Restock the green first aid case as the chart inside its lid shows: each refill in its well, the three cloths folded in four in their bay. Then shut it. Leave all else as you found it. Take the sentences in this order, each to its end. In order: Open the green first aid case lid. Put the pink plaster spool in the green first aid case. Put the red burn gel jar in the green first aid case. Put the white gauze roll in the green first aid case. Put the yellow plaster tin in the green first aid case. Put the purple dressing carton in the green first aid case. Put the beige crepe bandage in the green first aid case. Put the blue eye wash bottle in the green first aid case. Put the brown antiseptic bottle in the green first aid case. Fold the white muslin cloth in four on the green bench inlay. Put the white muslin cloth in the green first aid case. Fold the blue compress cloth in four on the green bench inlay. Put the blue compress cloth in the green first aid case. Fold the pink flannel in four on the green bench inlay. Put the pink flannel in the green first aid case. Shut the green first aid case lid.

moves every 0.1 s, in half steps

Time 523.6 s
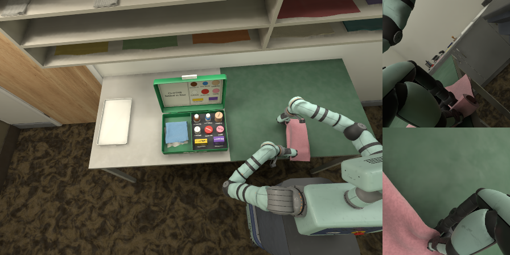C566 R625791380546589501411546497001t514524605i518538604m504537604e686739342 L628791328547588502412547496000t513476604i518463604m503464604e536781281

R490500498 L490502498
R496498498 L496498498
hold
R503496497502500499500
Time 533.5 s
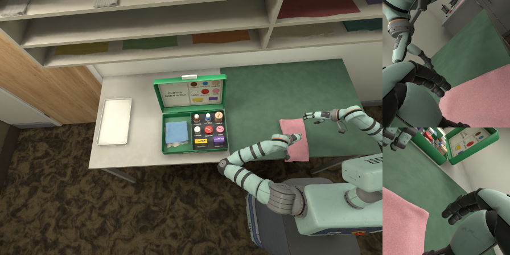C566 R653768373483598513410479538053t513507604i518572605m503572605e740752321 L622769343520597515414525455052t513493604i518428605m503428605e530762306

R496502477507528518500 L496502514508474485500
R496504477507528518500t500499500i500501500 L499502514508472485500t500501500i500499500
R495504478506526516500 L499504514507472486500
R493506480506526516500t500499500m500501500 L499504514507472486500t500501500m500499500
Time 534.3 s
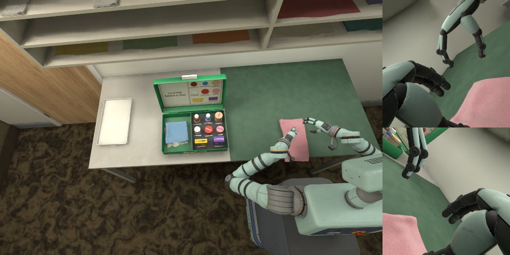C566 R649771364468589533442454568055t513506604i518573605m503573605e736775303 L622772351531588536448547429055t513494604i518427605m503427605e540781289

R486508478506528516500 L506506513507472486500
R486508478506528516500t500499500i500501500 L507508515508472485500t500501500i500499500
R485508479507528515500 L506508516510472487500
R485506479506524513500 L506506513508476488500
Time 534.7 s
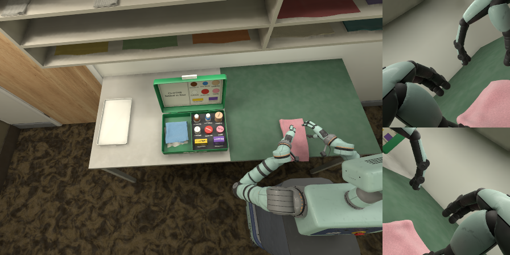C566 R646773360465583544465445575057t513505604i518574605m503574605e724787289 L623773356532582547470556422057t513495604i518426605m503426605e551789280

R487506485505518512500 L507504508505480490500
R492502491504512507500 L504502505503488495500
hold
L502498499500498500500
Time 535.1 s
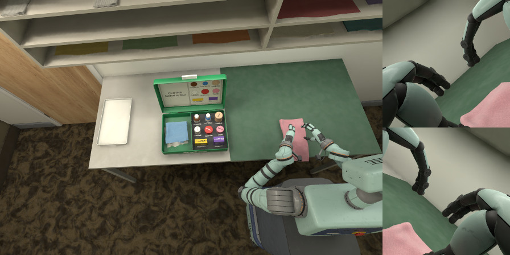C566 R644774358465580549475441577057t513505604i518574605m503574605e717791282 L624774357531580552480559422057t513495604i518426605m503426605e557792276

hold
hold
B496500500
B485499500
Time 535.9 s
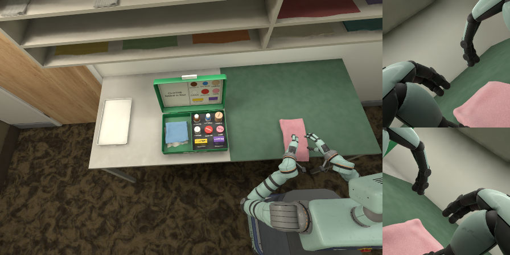C566 R646774339465580550475441577057t513505604i518574605m503574605e719792264 L625774338530580552481559421057t513495604i518426605m503426605e559792257

B453498501
B463498500
B478499500
hold
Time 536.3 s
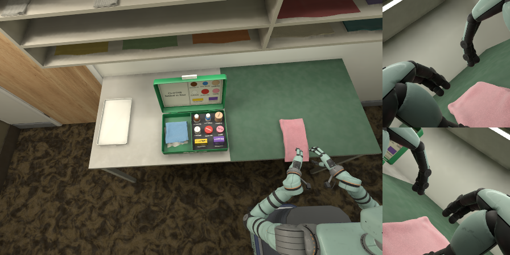C566 R647774323465579550475441576057t513505604i518574605m503574605e720791248 L626774322530580553481559422057t513495604i518426605m503426605e561792241

hold
L498502507
hold
hold
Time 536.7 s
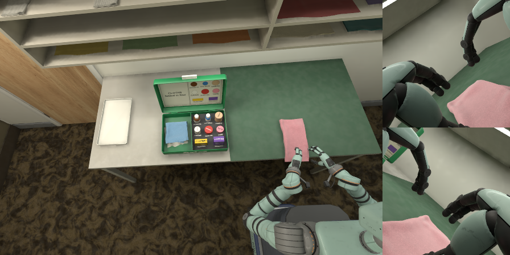C566 R647775324465580549475441577057t513505604i518574605m503574605e720791248 L626775323530580552481558421057t513495604i518426605m503426605e560792241

hold
hold
hold
R500508497505500503500 L500508497506500498500
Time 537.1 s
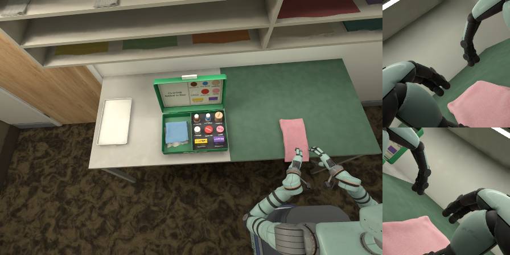C566 R647774324465580549475441577057t513505604i518574605m503574605e720791248 L626774323530580552481559421057t513495604i518426605m503426605e561792241

R501520492512500505500 L498520491513500497500
R501530486518500506500 L497530487520500496500
R503538485522500507500 L498538486523500493500
R502542487522500507500 L500542487522500495500
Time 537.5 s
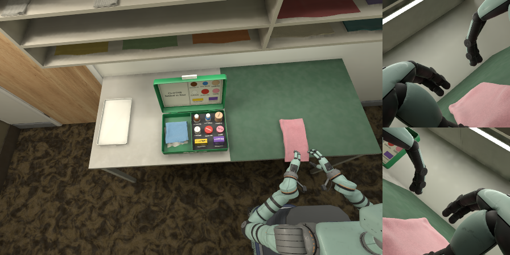C566 R647781322462571559478431569057t513505604i518574605m503574605e723792237 L626781321533571562484569430057t513495604i518426605m503426605e557793230

R499542490521500506500 L499542490520500496500
R500540494518500506500 L500540494520502496500
R502538496517500504500 L499538496517502496500
R502536496515500505500 L497536497515500495500
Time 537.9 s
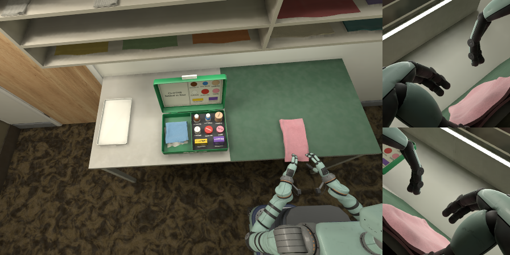C566 R647790321459560568481421558057t513505604i518574605m503574605e719793224 L626790320536560571485579441057t513495604i518426605m503426605e563793217

R500534497512500505500 L497534497513500497500
R500526497510500502500 L500526497511500498500
R500518500507500502500 L500518500
R500510506 L500510506
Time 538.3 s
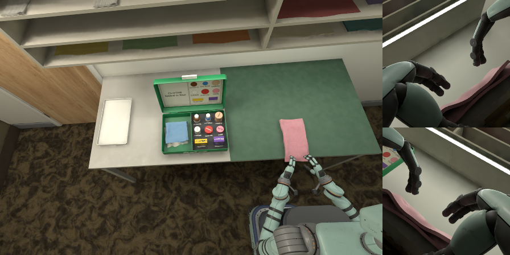C566 R647796321458554573483416552057t513505604i518574605m503574605e707794215 L625797320536554576487584447057t513495604i518426605m503426605e574794209

R499504511 L499504511
R500502518 L500502518
R501500523 L500500524
R500498521 L499498520
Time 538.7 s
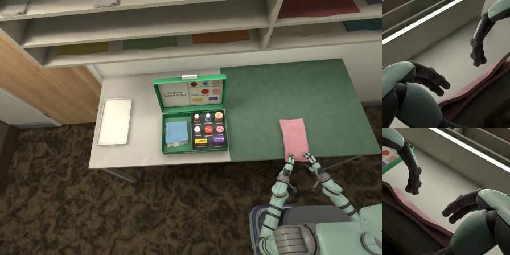C566 R647798325457554573483416552057t513505604i518574605m503574605e706795218 L625798324536554576487584447057t513495604i518426605m503426605e575794213

R499496514t500501500i500499500 L499496514t500499500i500501500
R500494506m500499500 L500496506m500501500
Rt500503500i500496500m500497500 L500494500t500497500i500503500m500503500
R500492497t500505500m500498500 L500490497t500496500m500502500
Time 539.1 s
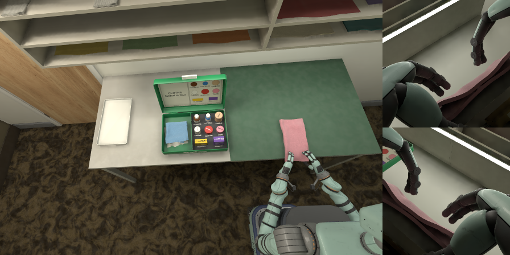C566 R647798327458554573483416552055t513506604i518573605m503573605e707795221 L625798327536554576487584447055t513495604i518427605m503427605e574795216

R502488496t500512500i500492500m500496500 L499488496t500488500i500508500m500504500
R502486496t500503500i500497500m500496500 L499488496t500496500i500504500m500504500
R500486494t500507500i500495500 L499486496t500493500i500505500
R500486494t499500500i500498500 L500486494t499500500i500502500
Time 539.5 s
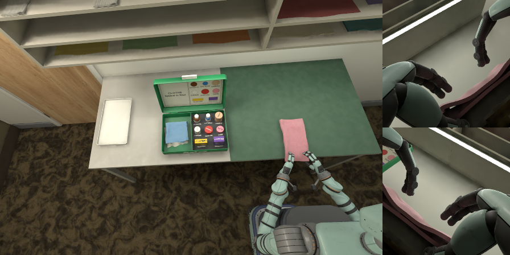C566 R647795327458554573483416552043t513513604i518567605m503569605e709795221 L625795326536554576487584447043t513487605i518432605m503431605e572795216

R502488496t500503500i500496500m500496500 L500486494t500498500i500502500
R500488497m500496500 L499488496t501488498i500508499m500505499
R500490497t500503500i500496500m500495500 L497492497t500496500i500505500m500505500
R502492499m500496500 L499492498m500505500
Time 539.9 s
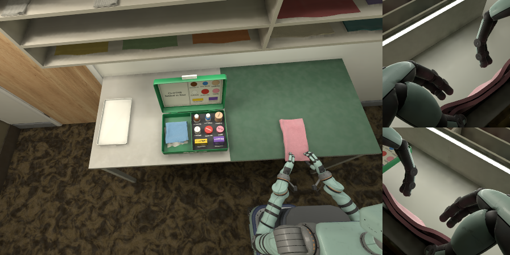C566 R647793326458554573483416552036t513515604i518563605m503565605e711795222 L625794325536554576487584447030t513480604i518439605m503435605e570794216

R502492499t500505499i500497500m500499500 L500492500t499500500i500501500m501500500
Rt501514497i500491498m500496499 Lt500493499i500504500m500501500
Rt500502500i500499500m501500500 L500496497t500501500i500500501m500502500
Rt501507499i500495499m500497500 L500496497i500499500
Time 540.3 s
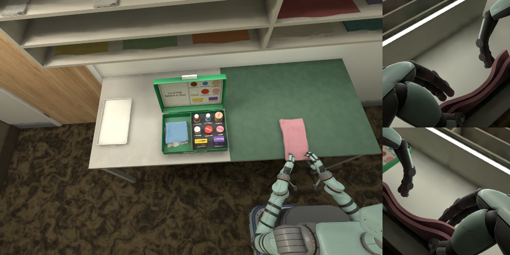C566 R648793326458554573483416552022t513524603i518557604m503561604e711794222 L625793325536554576487584447026t513478604i518441605m503437605e569794217

Rt500493501i500504501m500500501
hold
Ri500504501
L499496498t500501500
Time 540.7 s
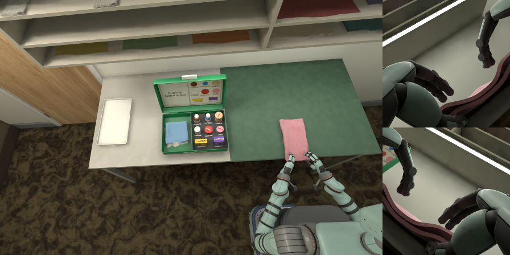C566 R648793326458554573483416552030t513519604i518560605m503561605e711794222 L625793325536554576487584447030t513482604i518439605m503439605e569794217

hold
L499498498
L499498498
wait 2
R500494500t500502500i500498500m500499500 L500494500t500498500i500501500
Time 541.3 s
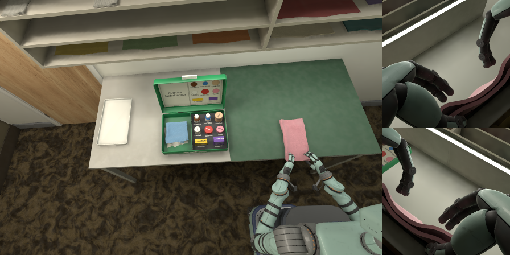C566 R648793326458554573483416552031t513518604i518561605m503561605e711794222 L625793325536554576487584447031t513482604i518439605m503439605e569794217

R500492500t500507499i500495499m500497499e510500512 L500492500t501492499i500505500m500502500
R501492502t500501500i500499500m500499500 L500492503t500499500i500501500m500501500
R501494502t500508499i500495499m500497499 L498494504t501492498i500505499m500503499
Rt500499501i500499501m500499501 Lt499500500i500501500m500502500
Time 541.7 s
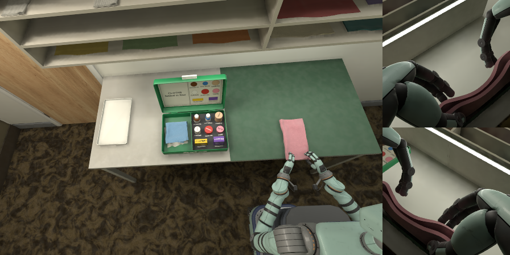C566 R648792327458554573483416552025t513521604i518558605m503559605e713794224 L624792326536554576487584447025t513478604i518442605m503440605e568794218

R500498500t500502500i500496500m500496500 L498498501t500498500i500504500m500504500
R500500500t500502501i500496501m500496501 L500500500t499499501m500504501
R502500499i500495500m500495500 L499502498i500504501m500504501
R502500496t500503500i500495500m500495500 L499502496t500497500i500504500m500505500
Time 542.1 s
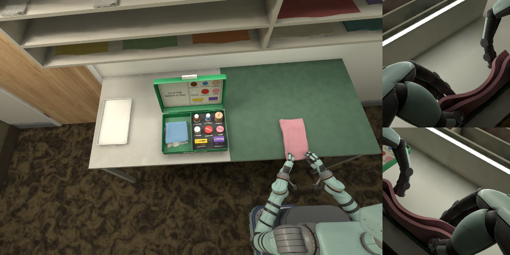C566 R648792327458554573483416552017t513524604i518553606m503555606e713795224 L624792327536554576487584447018t513476604i518446605m503445605e568795218

R500500494t500504500i500493500m500494500 Lt500497500i500505500m500506500
R500500494t500504500i500494500m500495500 L499500496t500496501i500506500m500506500
R500502494t500504500i500494500m500495500 L498500494t500497500i500505500m500505500
R502500496t499504500i500493499m500494500 L499500496t500496500i500506500m500506500
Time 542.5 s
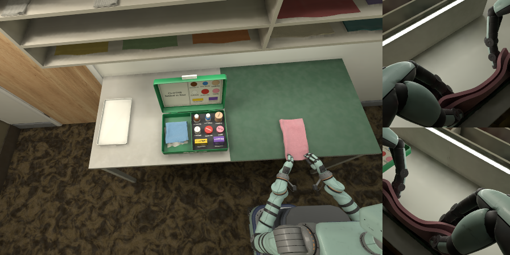C566 R648793326457554573483416552008t513528605i518546606m503549606e712794223 L624793326536554576487584447008t513472605i518452606m503451606e569794217

Rt499505500i500493499m500494500 Lt500494500i500506500m500506500
Rt500506500i500493498m500494500 Li500506500m500506500
Rt500503499m500493499 Lt500494499i500507498m500506499
Rt500506499i499496499 Lt500495499i500507498m500507499
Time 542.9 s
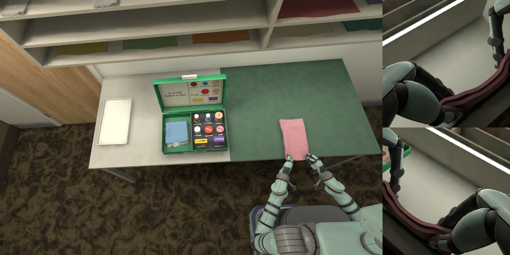C566 R648793326458554573483416552004t513526606i518543606m503544607e712794222 L624793326536554576487584447003t513471606i518455606m503456607e569794217

Rt501519494i498489495m501494496 Lt501484495i499511496m501506497
Rt503530488i497482491m501492494 Lt502473488i497517492m501509494
Rt504536483i497477488m501489493 Lt504464482i496522488m501512492
Rt504534483 Lt504465483
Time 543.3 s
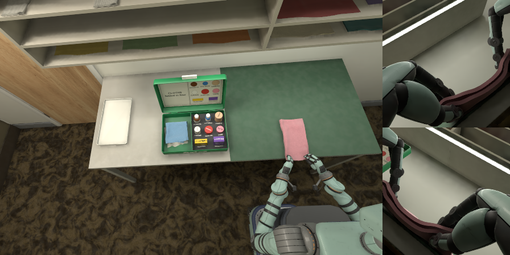C566 R648793326458554573483416552002t513529606i518543606m504543606e712794223 L624793326536554576487584447001t513470605i519457606m504457606e569794217

Li496522489
hold
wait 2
L502496499
R499494498 L502492499
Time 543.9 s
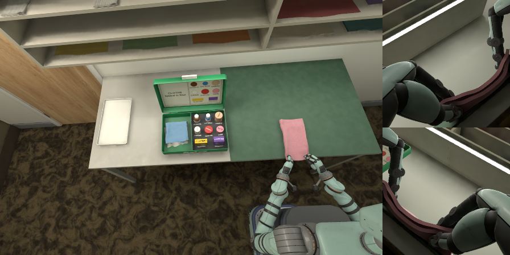C566 R648793326458554573483416552002t514529605i518542606m504543606e712794222 L624793326536554576487584447000t513470605i518457606m505457606e569794217

R500490500497500500500 L499488498499500498500
R500482503496500498500 L498482501496500501500e468496525
R500476506495500497500 L500476506494500502500e458494536
R499472508493500498500 L498472507493500501500e459494541
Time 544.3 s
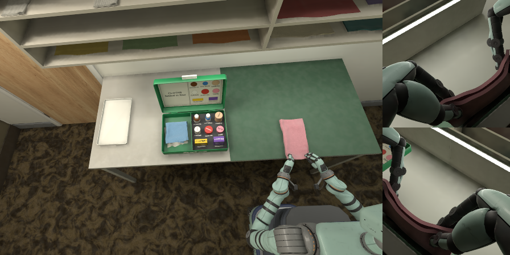C566 R648789327458557571482418555002t514529606i518542606m504543606e718794228 L624789327536557574486582444000t513470605i518457606m505457606e563794221

R501468510493500498500 L499468508493500501500e461492544
R500462513492500497500 L501464510491500502500
R502456517490500495500 L502458514490500503500
R501452520490498495500 L500452521490502503500
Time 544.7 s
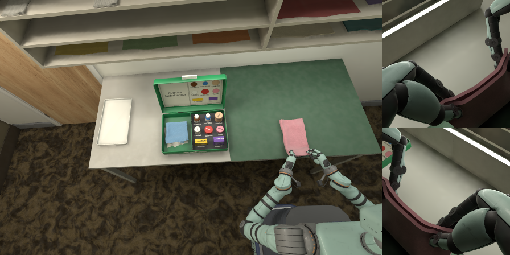C566 R648781331460563567480423560002t513529606i518542606m504543606e724791240 L624781330535563569485577438000t513470605i518457606m505457606e555792233

R500448524489498496500 L501446526488502505500
R501444528488498495500e519474584 L502444527488502505500
R501442528489498494500 L502442527488502505500
R502442527489498494500 L501440528488502505500
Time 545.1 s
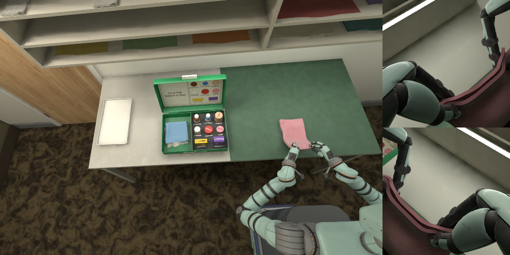C566 R648770337462570560476430567002t513528606i518542606m504543606e728786257 L624770336534570563481570432000t513470605i518457606m505457606e552787249

R502442527488498495500 L501442528488502505500
R501442528488498495500 L502442530488502505500e500464577
R500442531490498495500 L500442531490502503500e500460577
R500442531490498495500 L500442531490502503500
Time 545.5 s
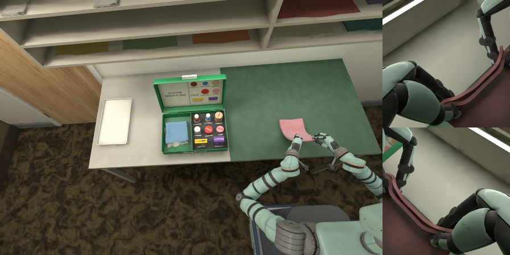C566 R649758344464576553472437572002t513528606i518542606m504543606e727779272 L624758343532576556478564426000t513470605i518457606m505457606e552780266

R502442530490498495500e498452568 L501442528490502503500
R502442524490498495500 L500442524491502505500
R500444518490498495500 L500444518491500505500
R499444511492500497500 L501446510491500505500
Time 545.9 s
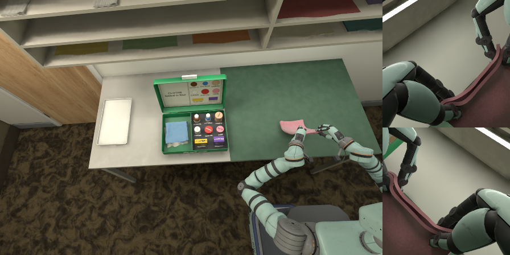C566 R649746350466582547469443576002t513528606i518542606m504543606e726769286 L624746349530581550475557422000t513470605i518458606m505458606e554771280

R498448507493500495500 L499448508493500504500
R498450507493500495500 L500450506493500504500
R500450506493502495500 L500450506493498504500
R501450504493502495500 L500450506493498504500
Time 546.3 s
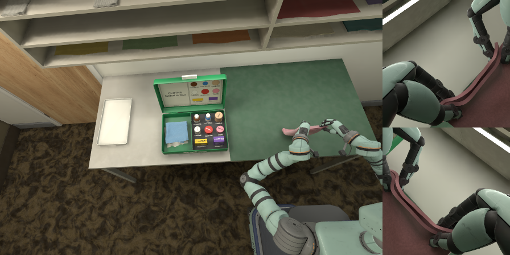C566 R649736351469585542468449579002t513528606i518542606m504543606e723760294 L624736351528585545474551418000t513470605i518458606m505458606e557763289

R500450503495500497500 L500450503494500502500
R500448500495500497500 L500448500495500504500
R500446497 L500446497497498503500
R499444493496500498500 L499444493496498501500
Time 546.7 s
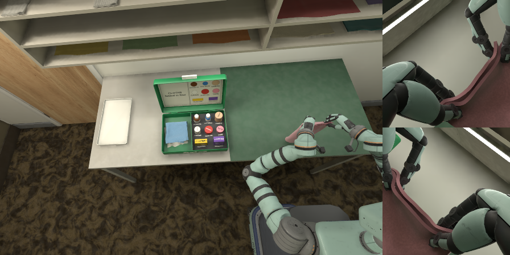C566 R649725352471587539467452581002t513528606i518542605m504543606e721750301 L624725351526587542473548416000t513470605i518458606m505458606e559753296

R499444490496500498500 L498444489496500501500
R498442486497500497500 L497442484496500501500
R497440481497500497500 L497440481
R496438477497500500500 L496438477498500501500
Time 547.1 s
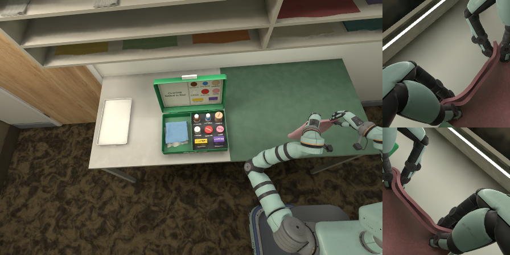C566 R648713349472589537466455583002t513528606i518542605m504543606e719739306 L624713348525588539473545415000t513470605i518458606m505458606e560743301

R496440474497500500500 L496438474497500503500
R498450476 L496450477
R500462482 L498464483
R499478490 L499478490
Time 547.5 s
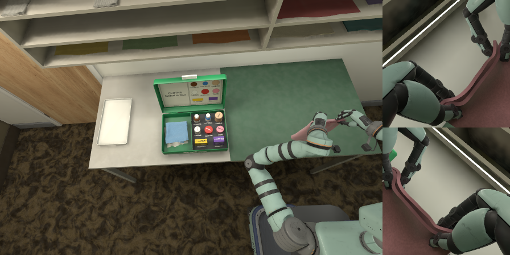C566 R648703345472589536466456583002t513528606i518542605m504543606e719728309 L623703344525589538473544415000t513470606i518458606m505458606e559732304

hold
hold
hold
hold
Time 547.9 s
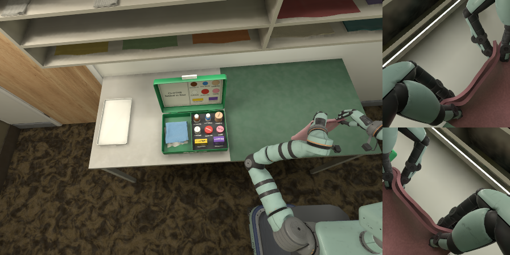C566 R647703345472589536466456583002t513528606i518542605m504543606e719728309 L623703344525589538473544415000t513470606i518458606m505458606e559731304

hold
hold
hold
hold
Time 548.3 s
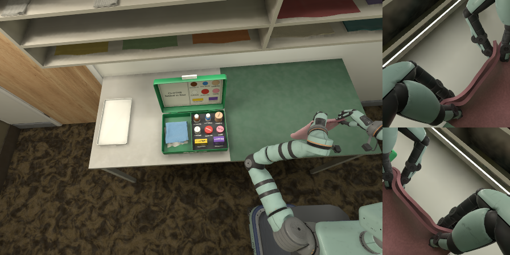C566 R647703345472589536466456583002t513528606i518542605m504543606e719728309 L623703344525589538473544415000t513470606i518458606m505458606e559731304

hold
hold
hold
hold
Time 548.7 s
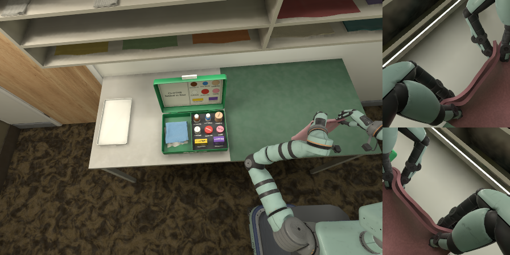C566 R647703345472589536466456583002t513528606i518542605m504543606e719728309 L623703344525589538473544415000t513470606i518458606m505458606e559731304

hold
hold
hold
hold
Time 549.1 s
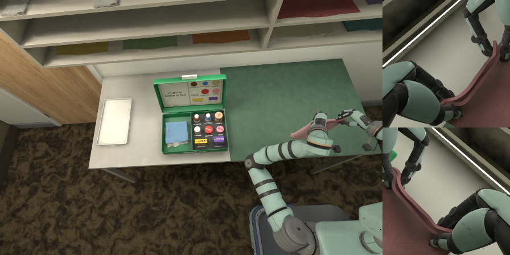C566 R647703345472589536466456583002t513528606i518542605m504543606e719728309 L623703344525589538473544415000t513470606i518458606m505458606e559731304

hold
hold
hold
hold
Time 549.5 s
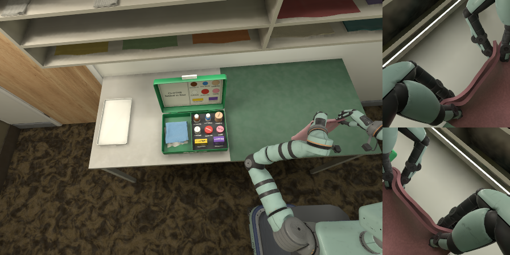C566 R647703345472589536466456583002t513528606i518542605m504543606e719728309 L623703344525589538473544415000t513470606i518458606m505458606e559731304

hold
hold
hold
hold
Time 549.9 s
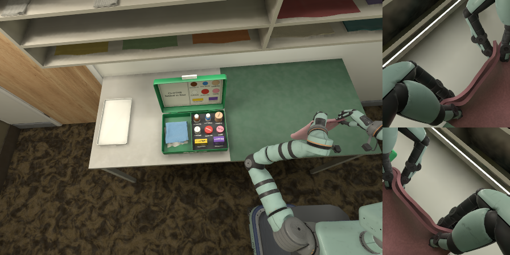C566 R647703345472589536466456583002t513528606i518542605m504543606e719728309 L623703344525589538473544415000t513470606i518458606m505458606e559731304

B500501500
B500506500
B501512500
R493496495499500498500 B502519500
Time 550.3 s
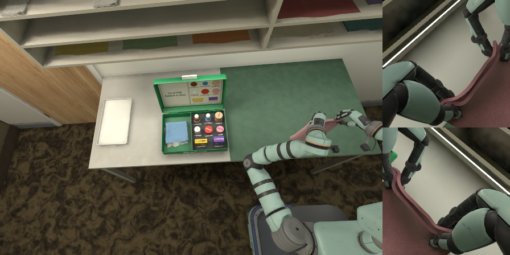C566 R645703345472589536466456583002t513528606i518542605m504543606e716728309 L621703344524589538473544415000t513470606i518458606m505458606e556731304

L490498498499500498500 B503525500
B504531500
B504537500
B505542500
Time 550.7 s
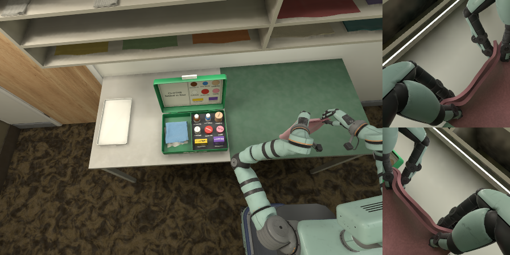C566 R629703346472589535466456583002t513528606i518542605m504543606e702727310 L605703345525589538473544414000t513470606i518458606m505458606e543731305

B506547501
B506552501
B506556500
B506560500
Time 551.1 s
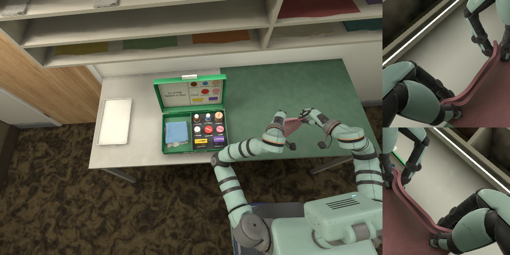C566 R605703348472589535466456583002t513528606i518542605m504543606e679727312 L581703347525589538473544414000t513470606i518458606m505458606e520731307

R497496497 B507563500
B508565500
B508568501
B508570501
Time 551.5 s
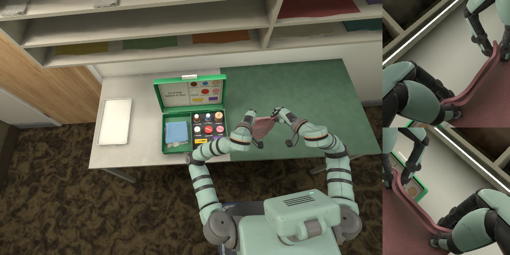C566 R575703350472589535466456583002t513528606i518542605m504543606e650727314 L551703349525589538473544414000t513470606i518458606m505458606e490731309

B508570500
B508570500
B507570501
B507570501
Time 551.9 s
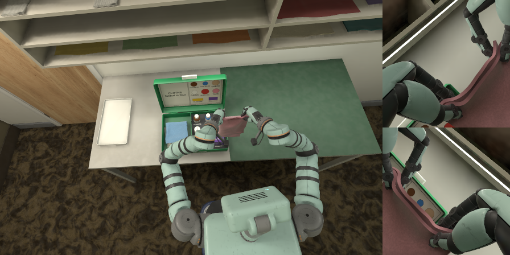C566 R543703353472589535466456583002t513528606i518542605m504543606e618727317 L519703352525589538473544414000t513470606i518458606m505458606e459731311

B508568500
B508566500
B507563500
B507560500
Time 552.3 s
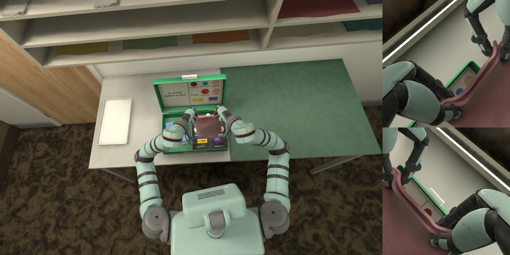C566 R513703355472589535465457583002t513528606i518542605m504543606e588727319 L489703354525589538473544414000t513470606i518458606m505458606e429731313

B506557501
B506552501
B506548500
B505543500
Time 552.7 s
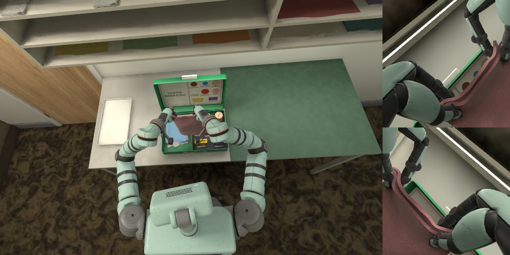C566 R490703357472589535465456583002t513528606i518542605m504543606e564727321 L466703356525589538473544414000t513470606i518458606m505458606e405731315

B504537500
B503532500
B503526500
B502520500
